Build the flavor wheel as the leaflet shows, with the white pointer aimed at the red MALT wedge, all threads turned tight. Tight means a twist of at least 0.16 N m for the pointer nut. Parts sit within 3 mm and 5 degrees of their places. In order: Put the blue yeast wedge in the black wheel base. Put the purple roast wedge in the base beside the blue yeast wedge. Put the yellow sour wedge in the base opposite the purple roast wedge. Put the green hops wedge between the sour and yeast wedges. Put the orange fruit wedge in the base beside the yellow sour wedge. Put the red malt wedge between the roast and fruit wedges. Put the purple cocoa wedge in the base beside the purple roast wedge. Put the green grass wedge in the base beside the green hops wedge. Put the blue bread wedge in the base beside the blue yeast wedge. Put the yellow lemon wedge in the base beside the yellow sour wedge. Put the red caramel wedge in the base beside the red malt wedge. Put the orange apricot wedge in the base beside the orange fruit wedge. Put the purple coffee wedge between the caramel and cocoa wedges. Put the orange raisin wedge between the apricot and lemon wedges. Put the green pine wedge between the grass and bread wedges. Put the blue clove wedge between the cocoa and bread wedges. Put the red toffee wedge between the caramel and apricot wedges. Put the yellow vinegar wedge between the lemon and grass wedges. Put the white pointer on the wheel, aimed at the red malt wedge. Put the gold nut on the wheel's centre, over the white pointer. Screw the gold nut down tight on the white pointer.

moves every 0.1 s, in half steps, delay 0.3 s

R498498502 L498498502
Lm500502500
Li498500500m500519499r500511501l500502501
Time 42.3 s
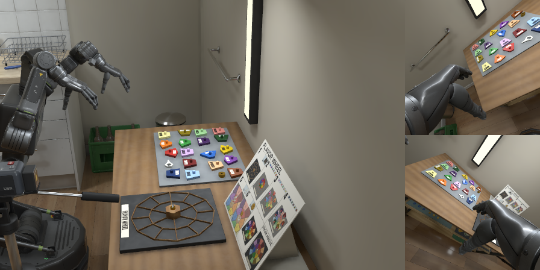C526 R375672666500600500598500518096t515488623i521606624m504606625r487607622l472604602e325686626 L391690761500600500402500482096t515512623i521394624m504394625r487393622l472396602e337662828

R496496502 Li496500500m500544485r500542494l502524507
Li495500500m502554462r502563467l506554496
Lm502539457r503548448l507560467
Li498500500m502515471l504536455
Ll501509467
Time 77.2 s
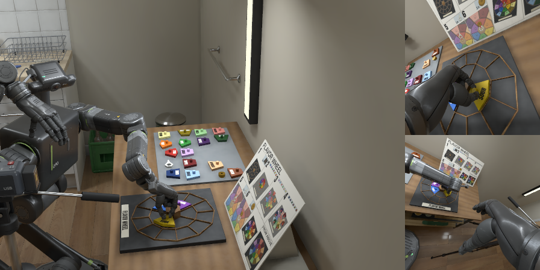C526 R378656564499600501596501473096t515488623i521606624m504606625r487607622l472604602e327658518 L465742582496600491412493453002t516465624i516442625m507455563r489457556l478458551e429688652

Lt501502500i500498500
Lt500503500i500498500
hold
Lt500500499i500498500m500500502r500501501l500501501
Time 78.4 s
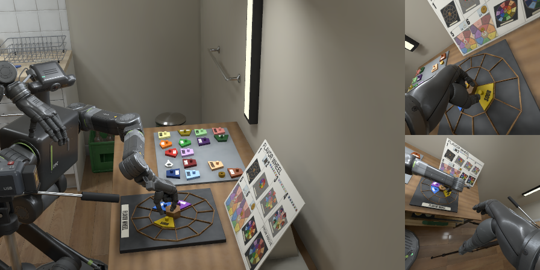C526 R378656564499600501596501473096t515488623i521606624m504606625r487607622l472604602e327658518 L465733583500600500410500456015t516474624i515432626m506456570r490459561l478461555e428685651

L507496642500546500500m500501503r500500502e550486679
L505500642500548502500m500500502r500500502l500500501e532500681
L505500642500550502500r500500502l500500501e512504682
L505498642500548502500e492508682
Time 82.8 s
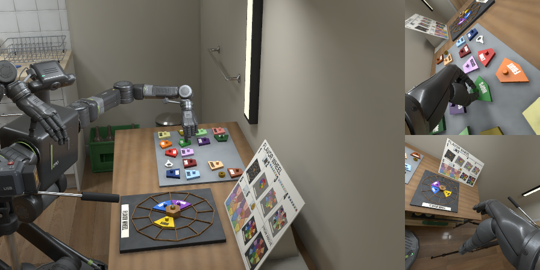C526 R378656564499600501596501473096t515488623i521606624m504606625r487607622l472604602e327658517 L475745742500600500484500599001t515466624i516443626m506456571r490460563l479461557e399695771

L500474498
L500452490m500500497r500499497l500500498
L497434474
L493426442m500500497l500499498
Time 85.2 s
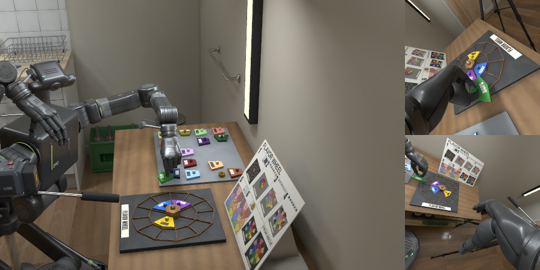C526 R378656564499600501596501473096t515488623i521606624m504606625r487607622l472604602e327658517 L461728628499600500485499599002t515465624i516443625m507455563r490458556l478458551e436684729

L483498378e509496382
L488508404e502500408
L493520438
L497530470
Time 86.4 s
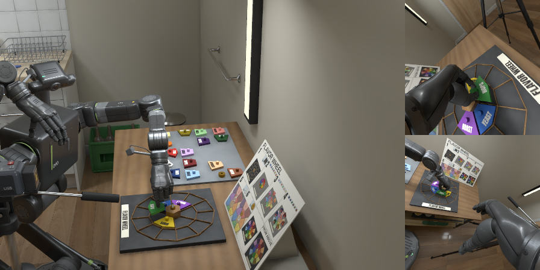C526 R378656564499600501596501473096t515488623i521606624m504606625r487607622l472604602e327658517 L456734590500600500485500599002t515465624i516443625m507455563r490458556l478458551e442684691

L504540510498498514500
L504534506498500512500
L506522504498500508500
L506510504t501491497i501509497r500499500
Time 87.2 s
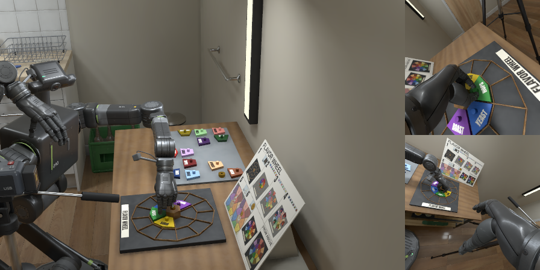C526 R378656564499600501596501473096t515488623i521606624m504606625r487607622l472604602e327658517 L458742591490600498483500599002t515466624i516443625m507455563r490458556l478458551e443691692

Lt500502500i500498500
Lt500503500i500497500
Lt500503500i499496500
hold
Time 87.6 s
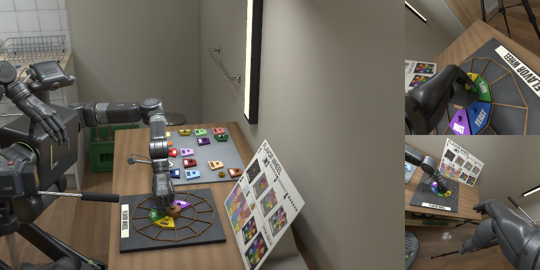C526 R378656564499600501596501473096t515488623i521606624m504606625r487607622l472604602e327658517 L457744591500600499483501599005t515468624i516441625m507455563r490458556l478458550e443688692

Lt500502500i499497500
L498500502
hold
hold
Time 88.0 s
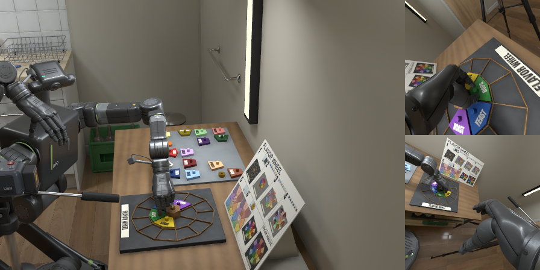C526 R378656564499600501596501473096t515488623i521606624m504606625r487607622l472604602e327658517 L457744591500600499483501599009t515470624i515438625m507455563r490458556l478458550e443688692

L498486500502500500500t500497500i500502500m500502511r500501510l501503509
L498468502t500495499i500504499m500501507r500501507l501502506
L498444506t500498499i500502499m500500504
L498434520500502500500t500504500i500496500m499500502r500500502l500500502
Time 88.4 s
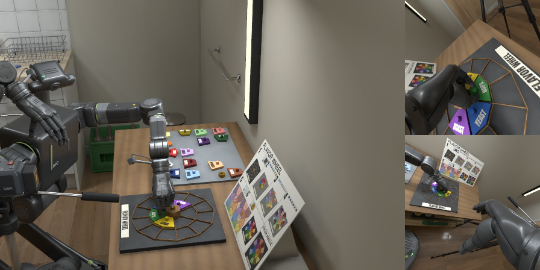C526 R378656564499600501596501473096t515488623i521606624m504606625r487607622l472604602e327658517 L457744591500600499483501599010t515471624i515437625m507455564r490459556l478459551e443688692

L497444552500508500500t500508501i499492501m500501503
L496464586500514500500m500500503r500500502e498490580
L497482618500520500500m500500502r500500502l501500501e494504606
L495490634500524500500e487514618
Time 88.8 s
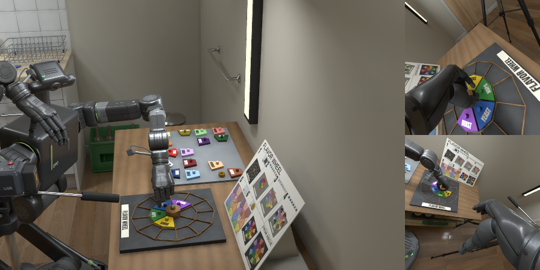C526 R378656564499600501596501473096t515488623i521606624m504606625r487607622l472604602e327658517 L457734593500600500484500599009t515470624i515437625m506457572r490460564l478461558e442684693

L493498642500526502500i500499500e479524620
L491498644500526502500e469522621
L491498644500526502500e460520613
L491498642502524502500
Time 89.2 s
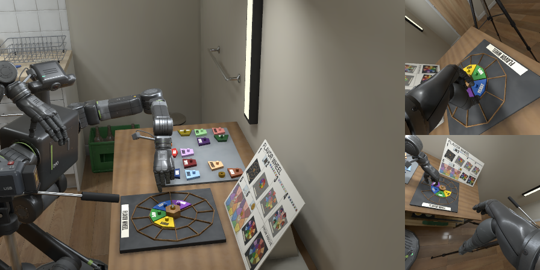C526 R378656564499600501596501473096t515488623i521606624m504606625r487607622l472604602e327658517 L457731615501600500498500600016t515475624i515432625m506457574r490460566l479461559e441684712

L493498644502524500500
L491500642502526500500
L491500644500526502500
L493498642500526502500e438508575
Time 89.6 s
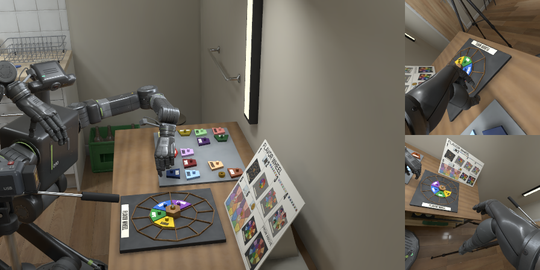C526 R378656564499600501596501473096t515488623i521606624m504606625r487607622l472604602e327658517 L455730643500600500514500599016t515475624i515431625m506457574r490460566l479461559e434689735

L493498642502524502500
L493498644502524502500
L493498644502526502500
L493498644500526502500
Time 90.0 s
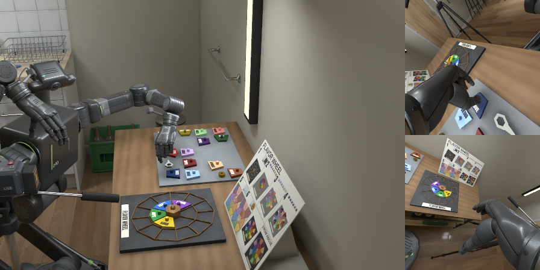C526 R378656564499600501596501473096t515488623i521606624m504606625r487607622l472604602e327658517 L454730671500600500531500595016t515475624i515431625m506457574r490460566l479461559e422692753

L493498642500526502500
L495500642502524500500
L495500644502526500500
L493504640502524502500
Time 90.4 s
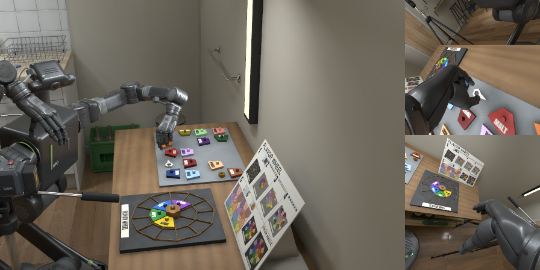C526 R378656564499600501596501473096t515488623i521606624m504606625r487607622l472604602e327658517 L453730699500600500546500589016t515475624i515431625m506457574r490460566l479461559e410694764

L493516624502522502500
L494530602502518502500
L497534566502512500500
L499530534502506500500
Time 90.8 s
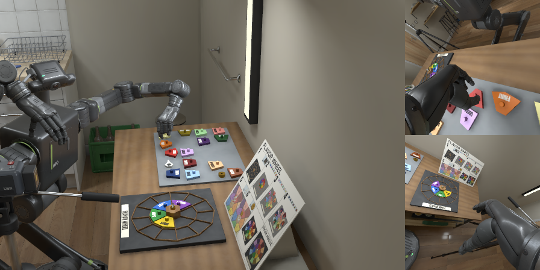C526 R378656564499600501596501473096t515488623i521606624m504606625r487607622l472604602e327658517 L452731726500600499560500580016t515475624i515431625m506457574r490460566l479461559e401695770

L500516510
hold
hold
hold
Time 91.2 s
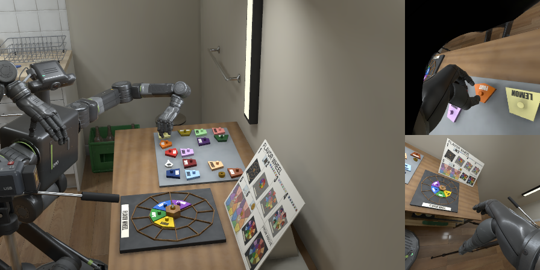C526 R378656564499600501596501473096t515488623i521606624m504606625r487607622l472604602e327658517 L451737738500600500566500576016t515475624i515431625m506457574r490460566l479461559e398695771

hold
hold
L502498496
hold
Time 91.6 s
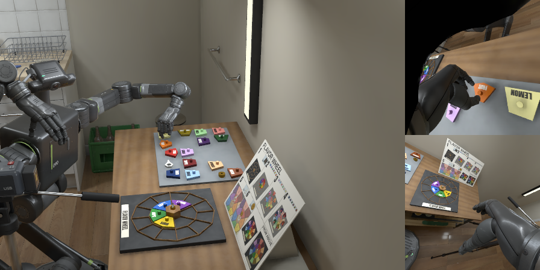C526 R378656564499600501596501473096t515488623i521606624m504606625r487607622l472604602e327658517 L451737738500600500566500576016t515475624i515431625m506457574r490460566l479461559e398696771

hold
hold
L500508500t500499500i500501500
L502520502t501494499i501505499m500500499r500500499
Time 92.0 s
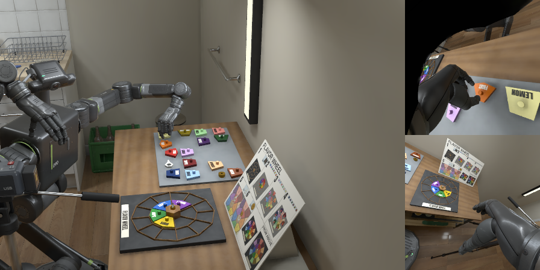C526 R378656564499600501596501473096t515488623i521606624m504606625r487607622l472604602e327658517 L452737738500600500566500575016t515475624i515431625m506457574r490460566l479461559e398696771

L502530502t500497500i500502500m500499500r500501500
L502530500500502500500t500496500i500504500r500501500
L500526500t500497500m500500501r500500501
L500518500t500496500i500504500r500499500
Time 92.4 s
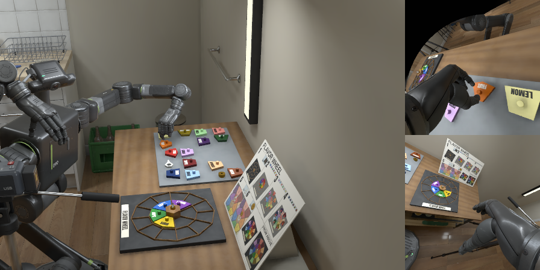C526 R378656564499600501596501473096t515488623i521606624m504606625r487607622l472604602e327658517 L452740738500600500566500576012t515472624i516434625m506457574r490460566l479461559e398696771

L500510500t500496500i500504500
Li500504500
Lt499496500i500505500
Lt500496500i501505500
